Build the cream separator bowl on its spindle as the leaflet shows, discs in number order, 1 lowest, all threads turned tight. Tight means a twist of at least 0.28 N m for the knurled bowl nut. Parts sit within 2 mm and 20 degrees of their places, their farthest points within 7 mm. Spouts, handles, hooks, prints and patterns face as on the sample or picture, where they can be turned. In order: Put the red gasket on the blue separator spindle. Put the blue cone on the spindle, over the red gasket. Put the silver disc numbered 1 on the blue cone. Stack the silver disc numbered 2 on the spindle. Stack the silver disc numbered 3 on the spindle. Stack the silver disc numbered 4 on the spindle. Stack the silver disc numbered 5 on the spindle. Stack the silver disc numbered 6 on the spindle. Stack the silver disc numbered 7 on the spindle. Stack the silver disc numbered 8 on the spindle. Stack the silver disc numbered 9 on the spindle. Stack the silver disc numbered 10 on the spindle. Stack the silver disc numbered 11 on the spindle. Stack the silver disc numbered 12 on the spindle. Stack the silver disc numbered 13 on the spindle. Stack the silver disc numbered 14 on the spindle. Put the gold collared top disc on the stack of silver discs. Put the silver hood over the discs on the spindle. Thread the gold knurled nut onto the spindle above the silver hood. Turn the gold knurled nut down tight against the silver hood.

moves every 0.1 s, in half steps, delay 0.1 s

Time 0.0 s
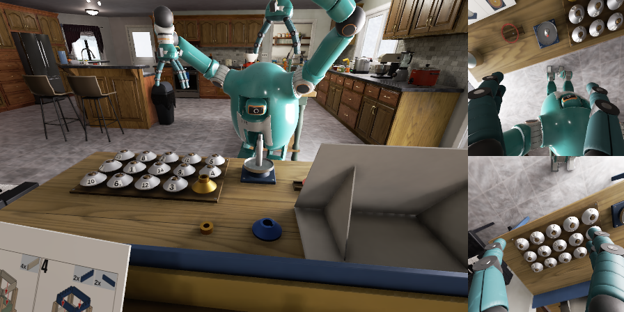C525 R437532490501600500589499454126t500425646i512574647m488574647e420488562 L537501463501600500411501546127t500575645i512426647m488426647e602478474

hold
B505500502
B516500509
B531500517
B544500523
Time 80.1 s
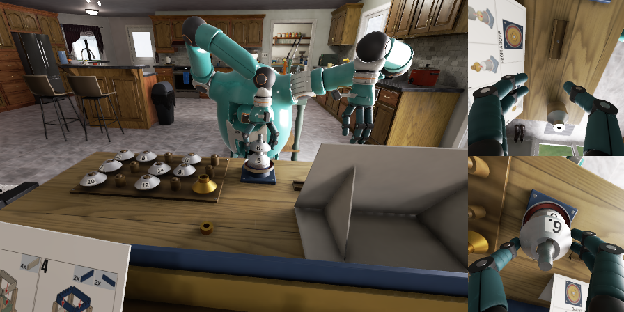C525 R526582440500600499595500532077t500452646i512545647m488546647e468488470 L588559406500600500502500600057t500537646i512463647m488463647e641510458

R500538500t500507500i500494500m500495500
R500534500t500502500i500498500m500498500
R500526500t500499500i500501500m500501500
R500514500t500498500i500502500m500502500
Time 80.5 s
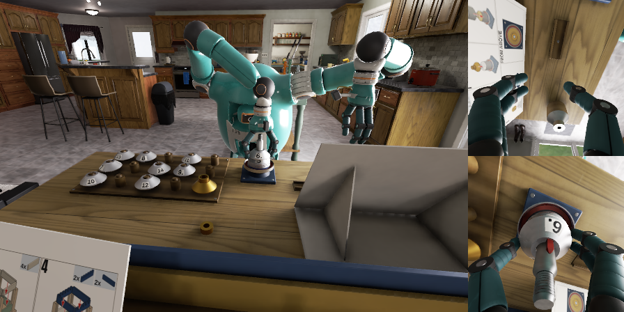C525 R526589440500600499595500532079t500450646i512546647m488546647e469491468 L588559406500600500502500600057t500537646i512463647m488463647e641510458

Rt500497500i500504500m500504500
Rt500496500i500504500m500504500
Rt500498500i500504500
R498498503t500498500i500504500m500503500
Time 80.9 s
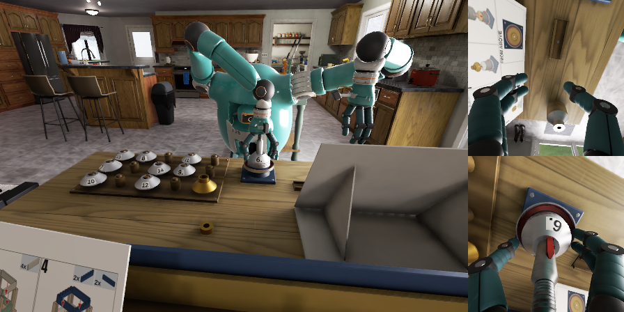C525 R526590440500600499595500532086t500447646i512550647m488550647e469491468 L588559406500600500502500600057t500537646i512463647m488463647e641510458

R494482518t500498500i500504500m500504500
R487464536
R481454554
R471454563
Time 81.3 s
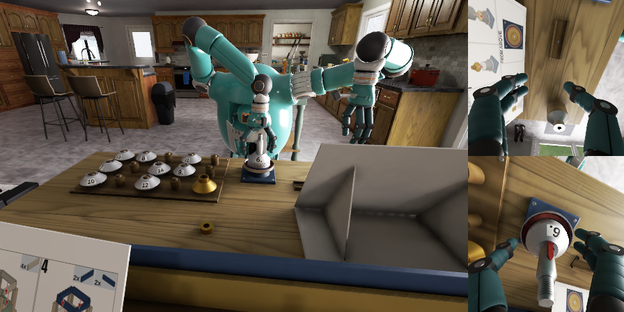C525 R524583447500600499595500532091t500445646i512553647m488554647e466484473 L588559406500600500503500600057t500537646i512463647m488463647e641510458

R443470547502498501500
R413488523503494500500
R397502505503492500500
R393506497503494500500e400512518
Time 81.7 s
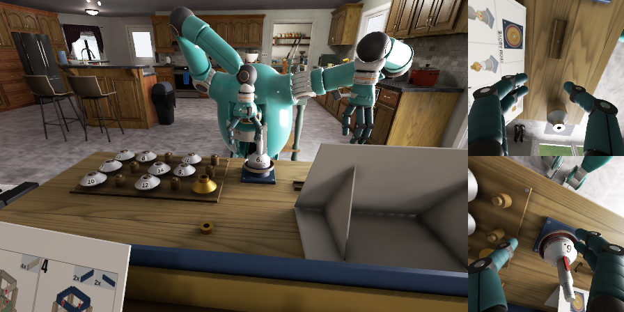C525 R507580453501600499593500535091t500445646i512553647m488554647e450479479 L588559406500600500502500600057t500537646i512463647m488463647e641510458

R395508494502494501500e395524517
R394508493500492500500
R394508493500492500500
R395508494502494501500
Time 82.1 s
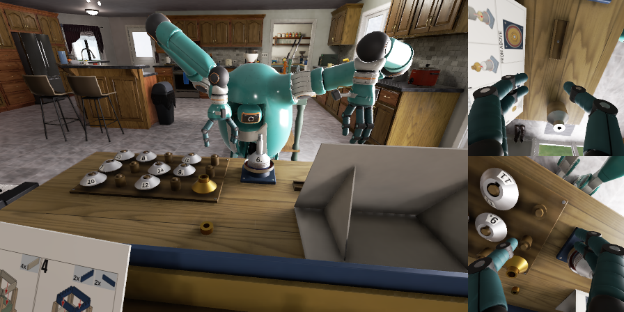C525 R483581452501600499591499540091t500445646i512553647m488554647e427484485 L588559406500600500502500600057t500537646i512463647m488463647e641510458

R395508494502494501500
R395508494500492500500e421534549
R395508494500492500500e422542551
R395508494500494500500
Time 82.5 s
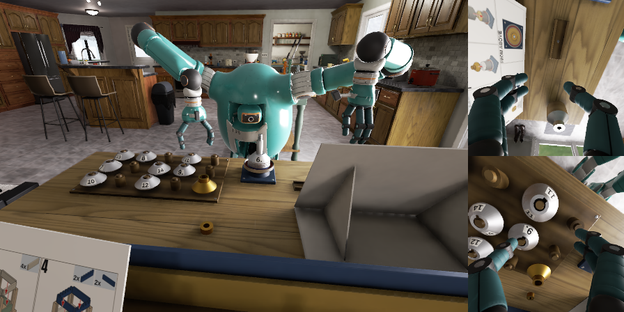C525 R460583450502600500589499545091t500445646i512553647m488554647e410492496 L588559406500600500502500600057t500537646i512463647m488463647e641510458

R394508493500494500500
R394508493502492501500
R395508494502492501500
R395508494499494502500
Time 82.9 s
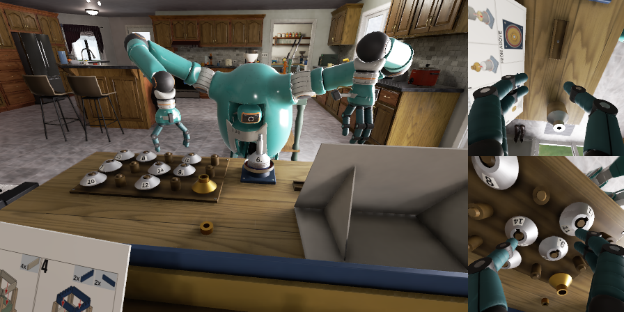C525 R437584449502600500587498550091t500445646i512553647m488554647e399499508 L588559406500600500502500600057t500537646i512463647m488463647e641510458

R394508493499494502500
R395508491500492500500e481518531
R397508493500492500500
R395506494502494501500
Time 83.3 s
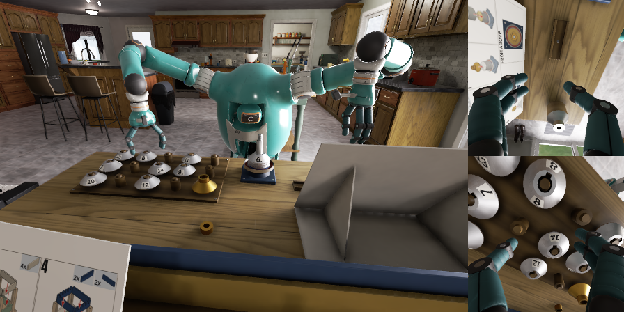C525 R413586447502600500584498555091t500445646i512553647m488554647e394503516 L588559406500600500502500600057t500537646i512463647m488463647e641510458

R395506494502494501500
R395508491500492500500
R399518492500492500500
R407530493499492502500e497518488
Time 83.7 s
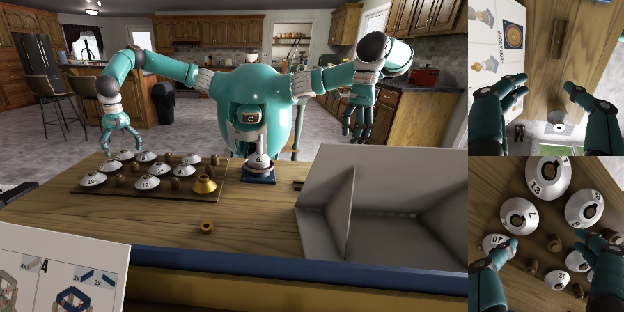C525 R390589446503600501581497559091t500445646i512553647m488554647e391508517 L588559406500600500502500600057t500537646i512463647m488463647e641510458

R435548495499492502500e499518482
R466560498499494502500
R487558500500496500500
R497544500
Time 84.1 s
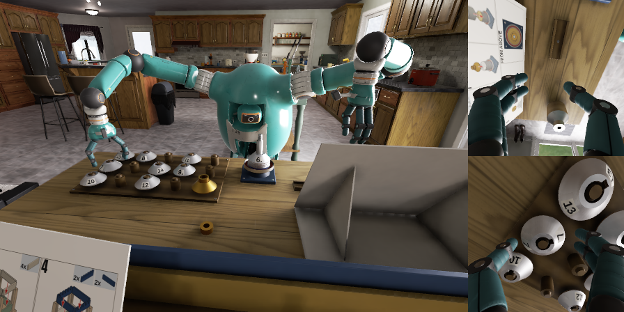C525 R381600445503600501578497562091t500445646i512553647m488554647e391513513 L588559406500600500502500600057t500537646i512463647m488463647e641510458

R501524498
hold
hold
hold
R501500493
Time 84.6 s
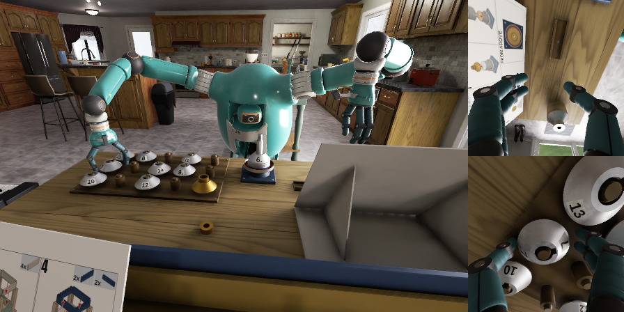C525 R381604445503600501578497563091t500445646i512553647m488554647e391514512 L588559406500600500502500600057t500537646i512463647m488463647e641510458

R501500488t500507500i500497500m500497500
Ri500496500m500496500
Ri500496500m500496500
R500500500t500502500i500496500m500496500
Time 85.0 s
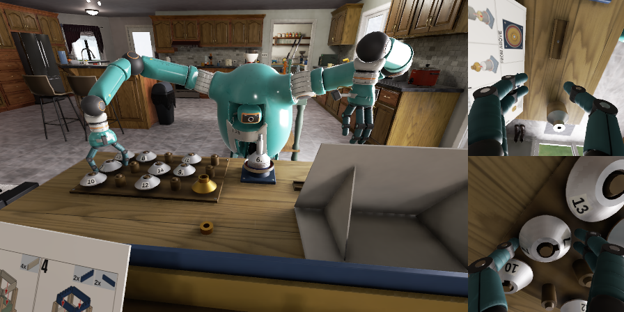C525 R381604443503600501578497563083t500451646i512551647m488551647e391514510 L588559406500600500502500600057t500537646i512463647m488463647e641510458

Ri500496500m500496500
Ri500495500m500496500
Rt500497500m500496500
Ri500501500m500496500
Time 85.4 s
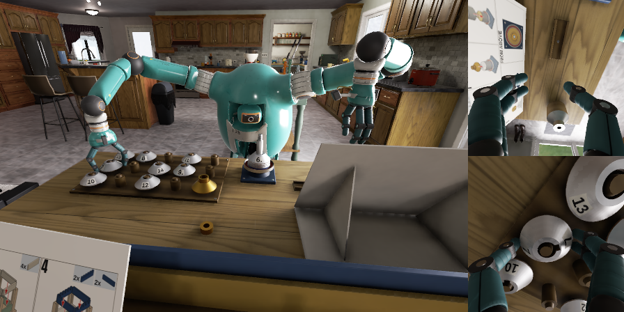C525 R381604443503600501578497563080t500450646i512547647m488547647e391514510 L588559406500600500502500600057t500537646i512463647m488463647e641510458

Rm500495500
Rm500500499
Rt500505500i500497500m500499500
Rt500510500i500493500m500496500
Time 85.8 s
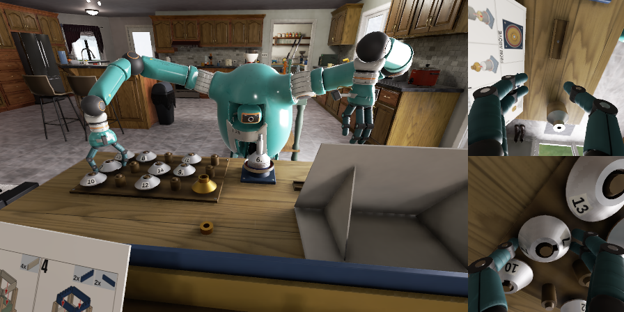C525 R381604443503600501578497563081t500449646i512548647m488546646e391514510 L588559406500600500502500600057t500537646i512463647m488463647e641510458

R500496500t500511500i500491500m500493500
R500474500m500492500
R503450500t500509500m500491500
R518434499499494502500
